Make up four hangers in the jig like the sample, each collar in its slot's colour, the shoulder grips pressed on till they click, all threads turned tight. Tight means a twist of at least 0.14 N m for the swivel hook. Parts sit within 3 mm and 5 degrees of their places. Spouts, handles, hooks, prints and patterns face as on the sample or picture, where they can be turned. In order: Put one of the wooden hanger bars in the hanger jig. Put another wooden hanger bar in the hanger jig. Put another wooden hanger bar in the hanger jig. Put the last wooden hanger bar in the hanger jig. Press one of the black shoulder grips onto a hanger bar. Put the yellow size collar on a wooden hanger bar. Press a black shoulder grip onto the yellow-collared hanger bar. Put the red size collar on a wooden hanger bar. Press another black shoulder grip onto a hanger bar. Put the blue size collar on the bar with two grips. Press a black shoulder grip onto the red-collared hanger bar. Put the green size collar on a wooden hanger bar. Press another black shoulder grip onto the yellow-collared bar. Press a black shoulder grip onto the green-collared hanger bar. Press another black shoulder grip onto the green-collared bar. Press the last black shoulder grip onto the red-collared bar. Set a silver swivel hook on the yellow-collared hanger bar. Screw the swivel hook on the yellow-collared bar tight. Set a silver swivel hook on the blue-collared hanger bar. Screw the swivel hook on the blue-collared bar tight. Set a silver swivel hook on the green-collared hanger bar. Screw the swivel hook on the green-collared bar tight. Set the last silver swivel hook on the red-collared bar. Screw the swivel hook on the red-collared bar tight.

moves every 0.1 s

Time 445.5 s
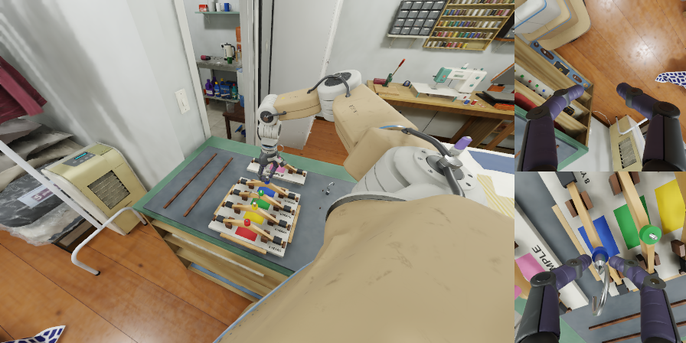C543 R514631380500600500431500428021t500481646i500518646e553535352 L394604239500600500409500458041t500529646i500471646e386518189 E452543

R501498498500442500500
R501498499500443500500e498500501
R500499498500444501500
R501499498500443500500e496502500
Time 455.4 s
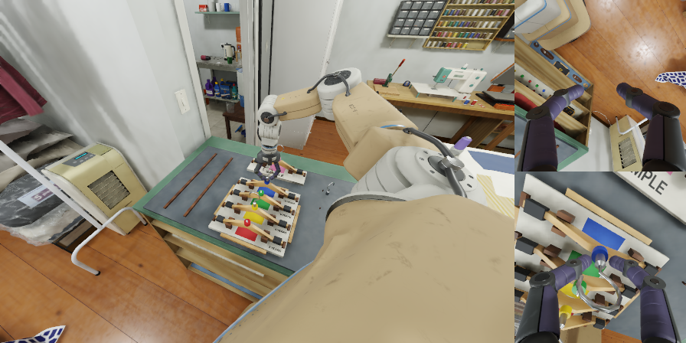C543 R514631380500600500600500509021t500481646i500519647e553535352 L394604239500600500409500458041t500529646i500471646e386518189 E452543

R501499498500499500500
Rt500504500i500495500
R500499498t500504501i500495500
Rt500504500i500495500
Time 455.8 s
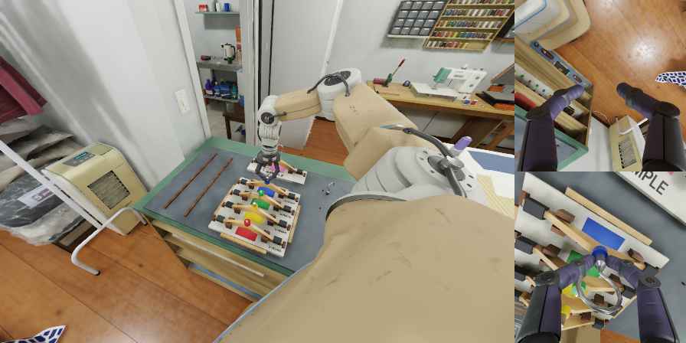C543 R514632380500600500600500510011t500486646i500513647e553535352 L394604239500600500409500458041t500529646i500471646e386518189 E452543

R500499498t500501500i500499500
Rt500512494i500481491
R500499498500503500500t500524486i500464477
R500499498500516500500t500531480i500455466
R500498498500531500500i500457467
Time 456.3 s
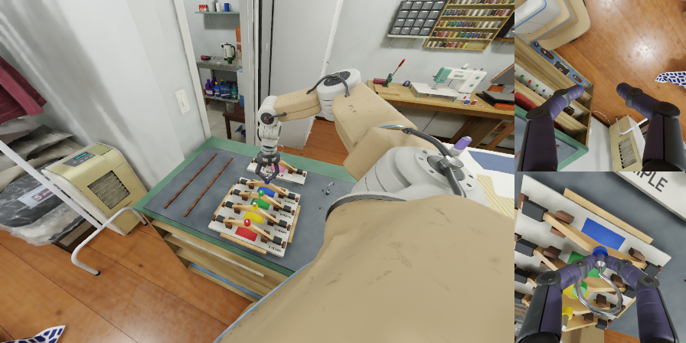C543 R514632380500600500600500501006t500489645i500511646e553535352 L394604239500600500409500458041t500529646i500471646e386518189 E452543

R501498499500544500500t500530481i500456467
R501498499500549500500
R500498498500552500500
R500498498500553500500
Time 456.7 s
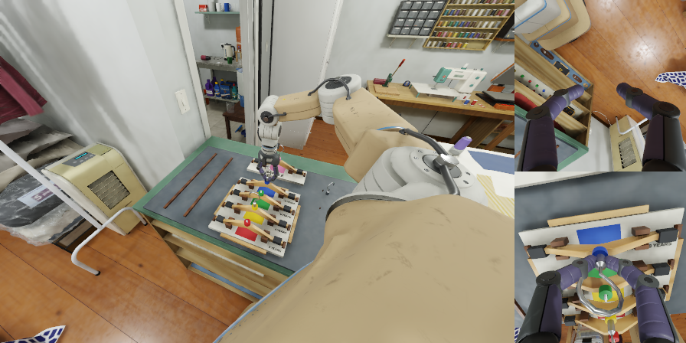C543 R514632380500600500579500439006t500489645i500511646e554538352 L394604239500600500409500458041t500529646i500471646e386518189 E452543

R500498498500554500500
R501498498500553500500
R501498499500554500500
R501498499500553500500
